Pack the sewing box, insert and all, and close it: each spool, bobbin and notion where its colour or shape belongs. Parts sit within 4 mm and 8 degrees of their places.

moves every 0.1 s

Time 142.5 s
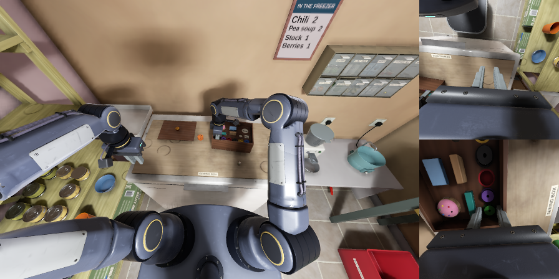C553 R507666373500600500484500401034e544567318 L425624312500600500400500505020e415538239 E502553

R501468498
R504460495
R514468484
R525484471500499500500
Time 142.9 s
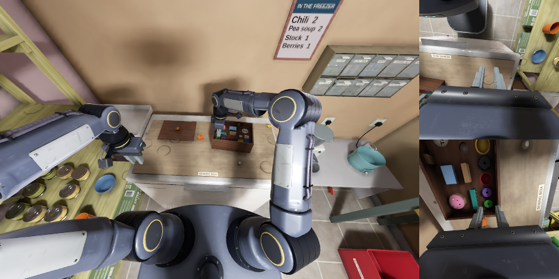C553 R509653371500600500484500401028e548560312 L425624312501600500400501505020e415538239 E502553

R534496462
R537502459
R537510459
R535518461
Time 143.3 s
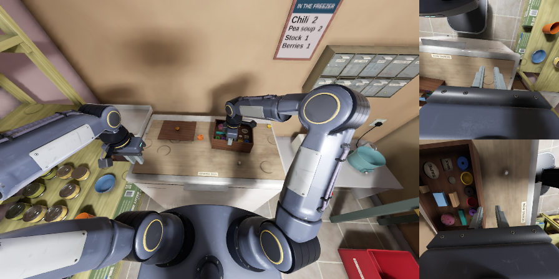C553 R523654355500600500485500401028e558551301 L425624312501600500400501505020e415538240 E502553

R531529465
R527537469
R522539475
R517534481
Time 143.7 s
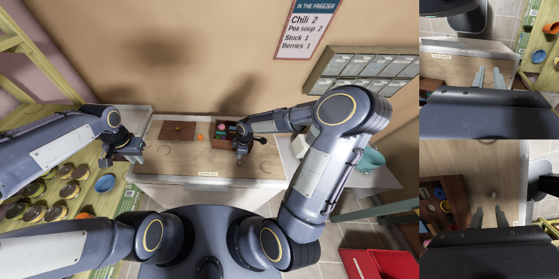C553 R534667343500600500485500401028e563550299 L425624313500600500400500505020e415538240 E502553

R510526488
R505517494
R501508497
R500502499
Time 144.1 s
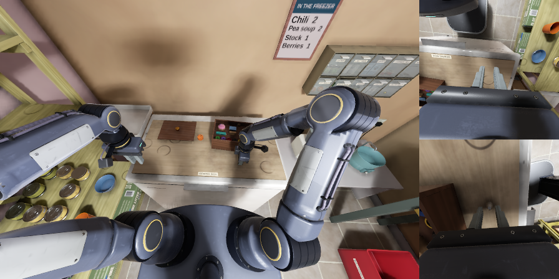C553 R537676339500600500485500401028e563553302 L425624313500600500400500505020e415538240 E502553

hold
hold
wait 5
R500504499
R500509499
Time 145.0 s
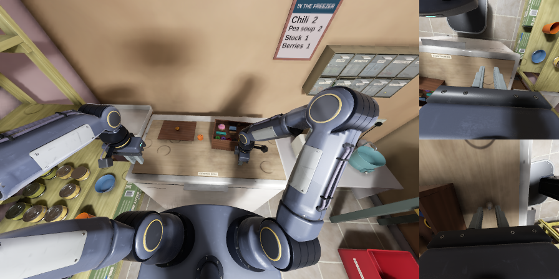C553 R537676340500600500485500401028e562553303 L425624313500600500400500505020e415538240 E502553

R500512499
R500512499
R500509499
R500505499
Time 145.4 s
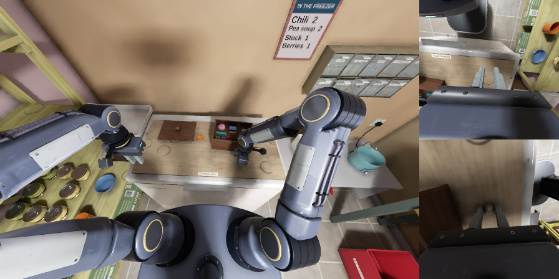C553 R537681339500600500485500401028e561556306 L425624313500600500400500505020e415538240 E502553

R500502499
hold
hold
R500499499500500501485
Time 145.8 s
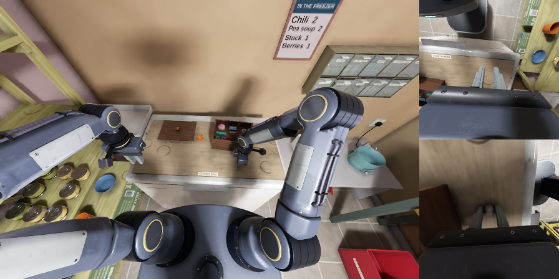C553 R536682339500600500485500401028e561556307 L425624312500600500400500505020e415538240 E502553

hold
hold
hold
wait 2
R501499499
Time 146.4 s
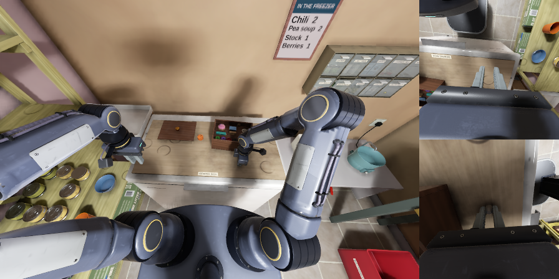C553 R536682339500600500485500401016e561556307 L425624313500600500400500505020e415538240 E502553

R501493499
R501484501
R501471508501503500500
R502461516501507500500
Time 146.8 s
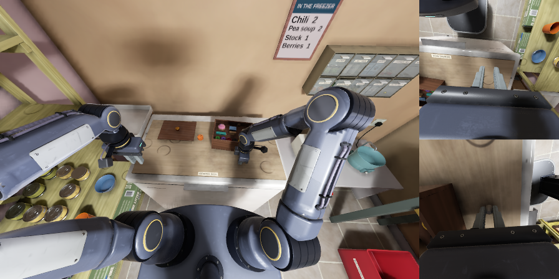C553 R537676341500600500484500401016e563553303 L425624312500600500400500505020e415538240 E502553

R503456523500510500500
R503457526499511500500
R503464524500509500500
R502472520500508500500
